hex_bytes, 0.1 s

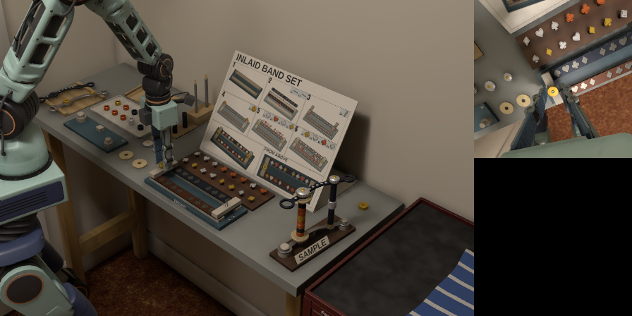R -198 1030 1511, 1 100 0, 57 0 -82, 33. Base. Camera 1093, 0 56 83, 100 0 0

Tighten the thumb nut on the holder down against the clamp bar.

800800800800800800C2B800800800
